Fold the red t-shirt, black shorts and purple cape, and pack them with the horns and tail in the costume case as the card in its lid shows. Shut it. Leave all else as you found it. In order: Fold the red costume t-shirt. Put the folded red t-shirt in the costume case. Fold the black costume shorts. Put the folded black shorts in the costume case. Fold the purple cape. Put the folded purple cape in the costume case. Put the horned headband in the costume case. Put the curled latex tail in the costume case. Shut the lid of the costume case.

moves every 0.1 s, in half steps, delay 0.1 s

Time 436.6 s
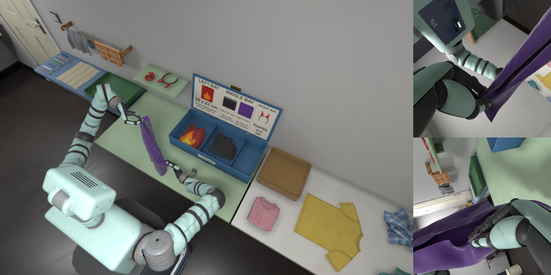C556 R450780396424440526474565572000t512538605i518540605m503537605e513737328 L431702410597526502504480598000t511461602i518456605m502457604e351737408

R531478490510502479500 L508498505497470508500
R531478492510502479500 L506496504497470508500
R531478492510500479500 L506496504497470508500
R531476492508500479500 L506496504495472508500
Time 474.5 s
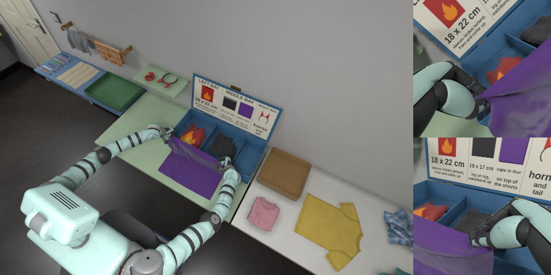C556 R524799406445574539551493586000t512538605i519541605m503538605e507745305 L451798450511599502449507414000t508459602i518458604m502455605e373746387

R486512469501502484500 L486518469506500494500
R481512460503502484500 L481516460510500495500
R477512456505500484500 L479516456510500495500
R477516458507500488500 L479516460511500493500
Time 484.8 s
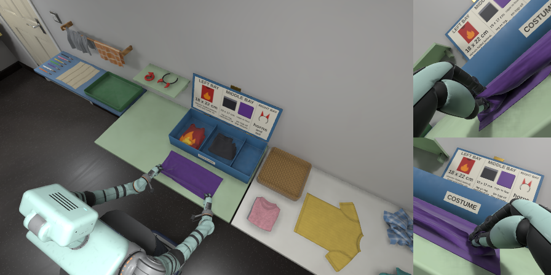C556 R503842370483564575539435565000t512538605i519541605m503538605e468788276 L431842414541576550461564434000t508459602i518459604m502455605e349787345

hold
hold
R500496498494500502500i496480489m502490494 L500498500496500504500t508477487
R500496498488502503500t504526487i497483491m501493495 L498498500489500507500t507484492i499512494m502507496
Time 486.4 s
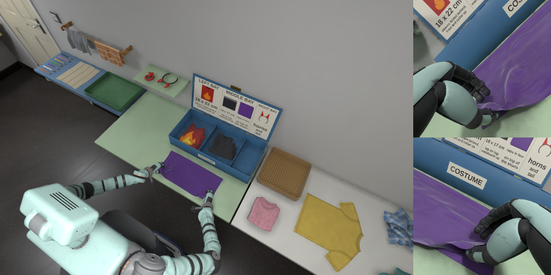C556 R503841370478586546550469581021t512522604i517556605m504557605e507768271 L431841414523595522450531419022t513478604i518443605m503443605e346782355

hold
hold
L498498500
R498498502
R498498502
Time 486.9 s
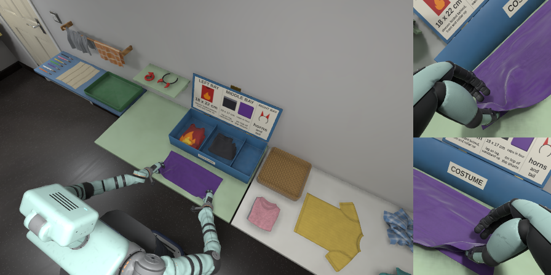C556 R503841370478586546549469581022t512522604i517557605m504557605e507768271 L431841414523595522450531419023t513478605i518443605m503443605e346782355

hold
hold
R496496498494500500500 L496496496496500502500t500501500
R494496494488500501500t500499500i500501500m500501500 L494496494492500505500i500499500m500499500
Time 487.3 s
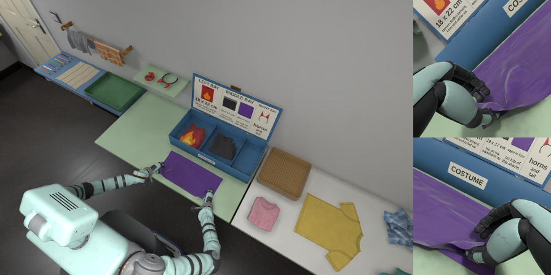C556 R503841370478586545549470582022t512522604i517557605m504557605e508766273 L431841413523595521450530419023t513478605i518443605m503443605e345782355

R491496489484502505500 L493496489487500507500
R491496485482502505500 L491498485483500509500
R489496483482500505500 L489498483483500509500
R487496481486500503500 L489496481487500507500
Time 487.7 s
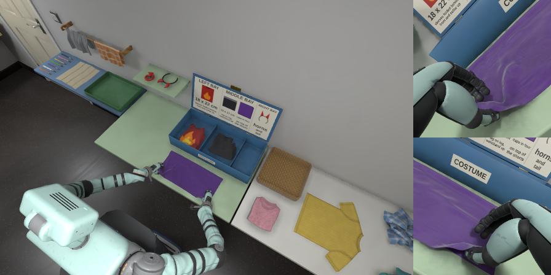C556 R502841368476590536551480584024t512521604i517558605m503558605e513759277 L429841411518598513449520416024t513479605i518442605m503442605e344780358

R488496479490500503500 L488496479492500505500
R488496477492500503500 L486496477494500504500
R486498477494500504500 L486498477496500502500
R486498477 L486498479496500502500
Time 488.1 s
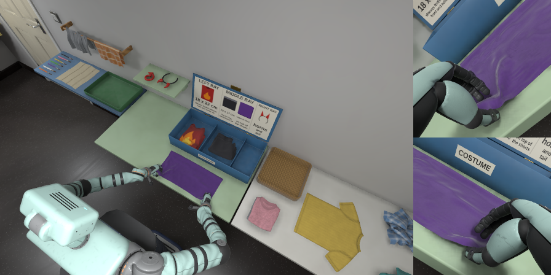C556 R499841363474592528551489585024t512521604i517558605m503558605e517753279 L426841406513599505448511415024t513479605i518442605m503442605e341780357

R486498479498498502500 L488498479
R487496481 L487496481e486500495
R487482481502500500500 L487484481502500500500e482498495
R489468483504500496500 L489470481504500498500e479500490
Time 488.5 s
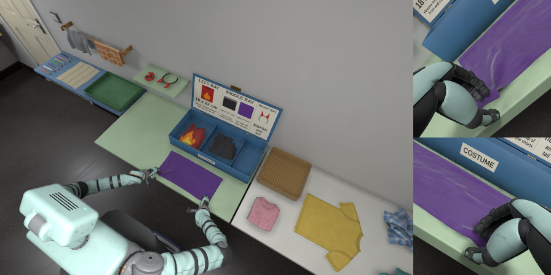C556 R496841359473593526551491586024t512521604i517558605m503558605e518753277 L424841402513599504448510415024t513479605i518442605m503442605e338780356

R491458487506500496500 L491458485506500496500
R493450491506500496500 L495450492506500496500
R496444496506500496500 L496444496506500496500
R498442498506500496500 L498442498504500496500
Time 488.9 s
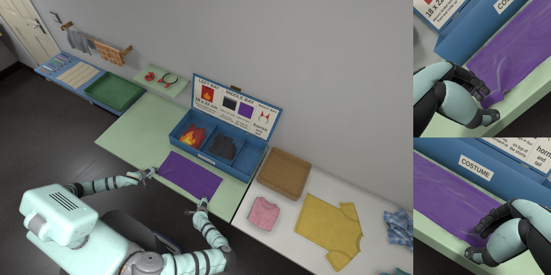C556 R495831356475592531551485585024t512521604i517558605m503558605e522747272 L422831399515599508449515415024t513479605i518442605m503442605e333780354

R498448500 L498448500
R498460500 L498460500502500498500
R500478500 L500478500
R498492498 L500492498
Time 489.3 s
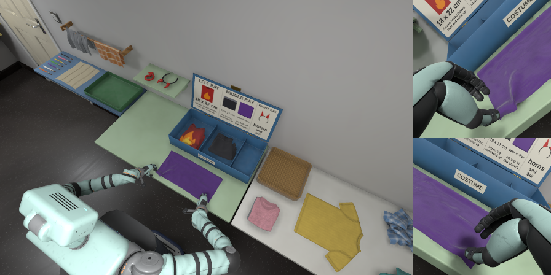C556 R495821356477592533551483584024t512521604i517558605m503558605e525741271 L422821400517598510449518416024t513479605i518442605m503442605e331780354

R498496498
hold
hold
hold
B503498500
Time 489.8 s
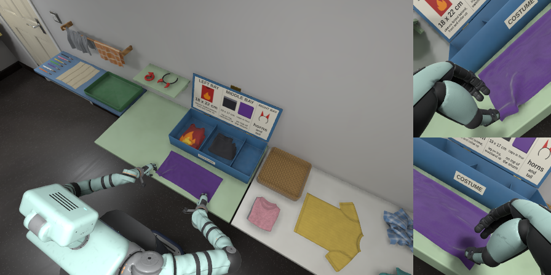C556 R495821356476592533551483584024t512521604i517558605m503558605e525741271 L422821399517598510449518416024t513479605i518442605m503442605e331780354

B512493500
B524485499
B536478499
R516506507500500502500 B544474499
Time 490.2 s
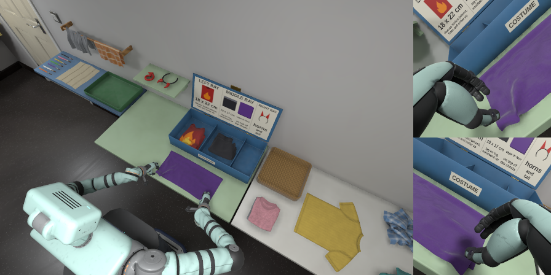C556 R501820359477592533551482584024t512521604i517558605m503558605e530741274 L428820402518598511449518416024t513479605i518442605m503442605e337780357

B549472498
B548471498
B544474499
B536479499
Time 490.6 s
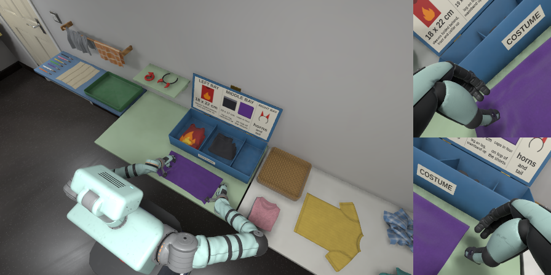C556 R526822372476591533551483584024t512521604i517558605m503558605e551741285 L453821416516598510448517416024t513479605i518442605m503442605e359780369

B525485499
B512492500
hold
R490494495
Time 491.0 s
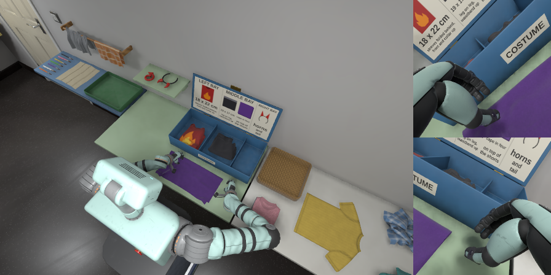C556 R535821376476591533551483584024t512521604i517558605m503558605e563741291 L463821420516598510448517416024t513479605i518442605m503442605e370780375

R494496498
hold
hold
hold
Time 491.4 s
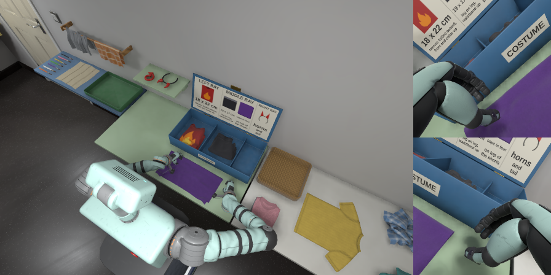C556 R533821375477592533551483584024t512521604i517558605m503558605e563741291 L461821420517598510448518416024t513479605i518442605m503442605e370780375

hold
hold
hold
hold
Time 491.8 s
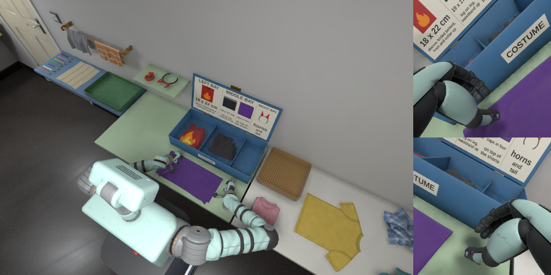C556 R534821375477591533551483584024t512521604i517558605m503558605e563741291 L462821420517598510448518416024t513479605i518442605m503442605e370780375

hold
R500496500e502500502 L500496500e502506502
R500496500e506502500 Le500512504
Re506506500 Le500518506
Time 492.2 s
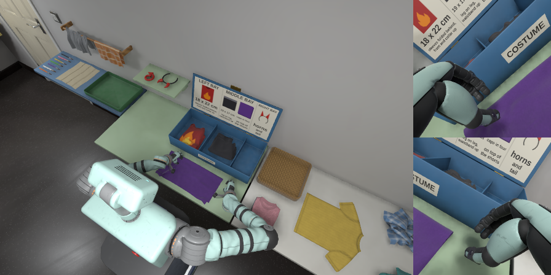C556 R534821376477591533551483584024t512521604i517558605m503558605e563741291 L462821420517598510448517416024t513479605i518442605m503442605e370780375

Re508506499 Le500522506
Re510506499 Le500526506
R498494500e512508501 Le501530508
Re512508499 L500494500e501534510
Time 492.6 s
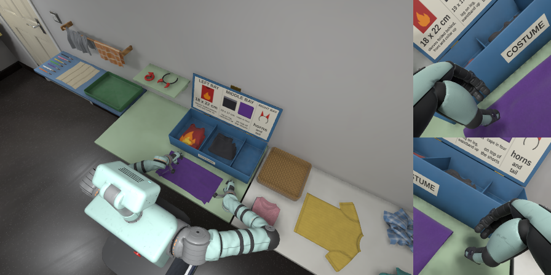C556 R534821376477591533551483584024t512521604i517558605m503558605e565743291 L462821420517598510448518416024t513479605i518442605m503442605e370785376

Re512510499 Le503538510
Re512510499 Le503540510
Re512510499 Le505540512
Re512508501 Le505540512
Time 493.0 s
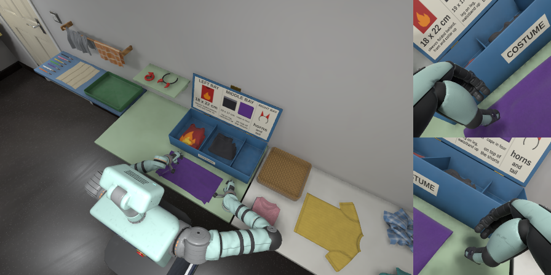C556 R534821376477592533551483584024t512521604i517558605m503558605e568745290 L462821420517598510448518416024t513479605i518442605m503442605e370793378

Re512500507 Le507540513
Re511492515 Le509540513
Re511486519 Le511540513
Re509486519 Le511540513
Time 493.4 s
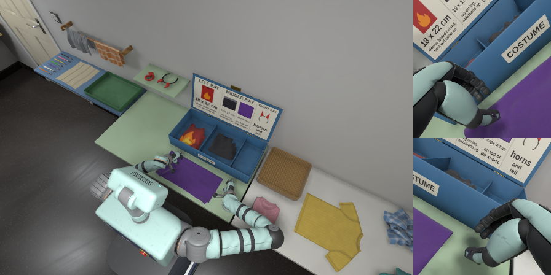C556 R534821376477591533551483584024t512521604i517558605m503558605e570745292 L462821420517598510448518416024t513479605i518442605m503442605e372802381

Re507486519 Le513540513
R498498498e505488516 L498498498e513536513
Re503490514 Le511528511
Re501490512 Le509522509
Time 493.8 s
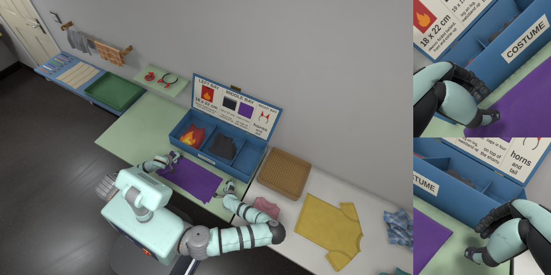C556 R534821376477591533551483584024t512521604i517558605m503558605e572742296 L462821420517598510448518416024t513479605i518442605m503442605e375812384

L500498498
R498500498e499496508 Le506510504
L498500498
R498500500
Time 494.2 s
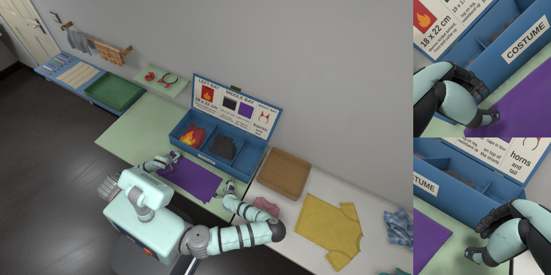C556 R534821375477591533551483584024t512521604i517558605m503558605e572741297 L462821420517598510448518416024t513479605i518442605m503442605e376814385

hold
hold
hold
L492498505500506502500t500501500
L485498511502514502500t500502500i500499500m500499500
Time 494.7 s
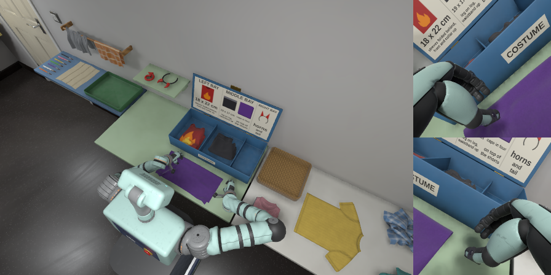C556 R534821376477591533551483584024t512521604i517558605m503558605e572741298 L462821420517598510448518416024t513479605i518442605m503442605e376814385

L479500516502522502500
L474500520502528504500t500502500i500498500m500498500
L472498522502530506500
L474498522504530506500t500502500i500498500m500498500
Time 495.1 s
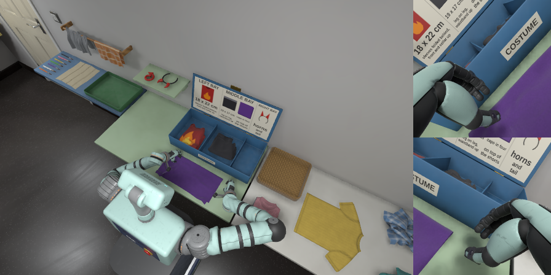C556 R534821376477591533551483584024t512521604i517558605m503558605e572741298 L458821423516598509435517426027t513481605i518441605m503441605e367808389

L476498522504530504500
L476498520504530504500t500502500i500498500m500498500
L476498520504530504500i500499500m500499500
L479498518504530504500t500502500i500499500m500499500
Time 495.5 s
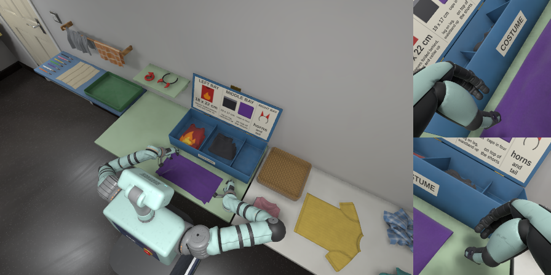C556 R534821376477591533551483584024t512521604i517558605m503558605e572741298 L452821429513599508418516446031t512483605i518439605m503439605e356797394

L479498518504530504500i500499500m500499500
L481498519504530504500i500498500m500498500
L483498517504530502500i500499500m500499500
L485498515504530502500t500502500i500499500m500499500
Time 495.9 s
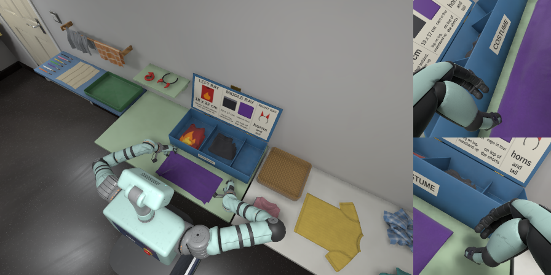C556 R534821376477591533551483584024t512521604i517558605m503558605e572741298 L448821433512599508408514464034t512484605i518437605m503437605e353791397

L485498515504530502500i500499500m500499500
L487500515506530502500i500498500m500498500
L487502513506530502500m500499500e505496508
L487502513506532502500t500501500m500499500e509500509
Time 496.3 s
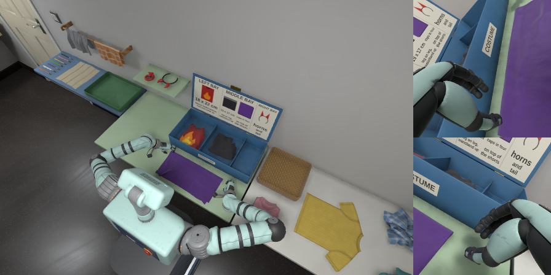C556 R534821376477592533551483584024t512521604i517558605m503558605e572741298 L445821437513599509402514486037t512485605i518436605m503436605e351786399

L489502513506532502500
L489502513506530502500t500502500i500499500m500499500
L489504513504530502500m500499500
L489506513504530502500i500498500m500498500
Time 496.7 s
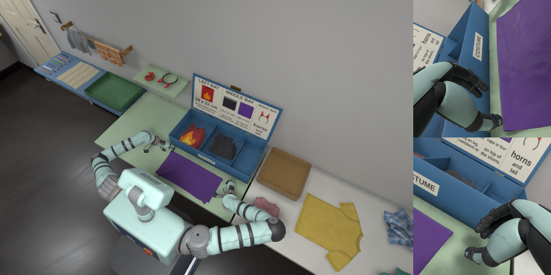C556 R534821376477592533551483584024t512521604i517558605m503558605e572741298 L442823441513599510402512514039t512487605i518435605m503435605e354785402

L491506511506530500500
L493506512506530500500t501501500
L493506512506530502500
L493506510506528500500t500502500i500499500m500499500
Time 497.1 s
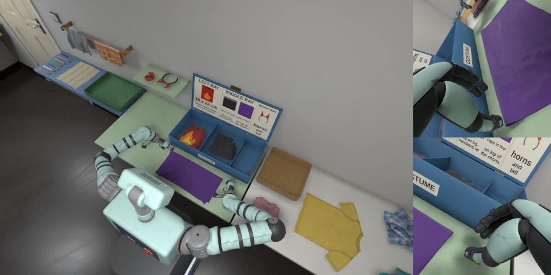C556 R534821376477592533551483584024t512521604i517558605m503558605e572741298 L440824443515598510407511534042t512487605i518433605m503433605e357785403

L495504508504524500500t500501500
L498502504502518500500
L498500502
hold
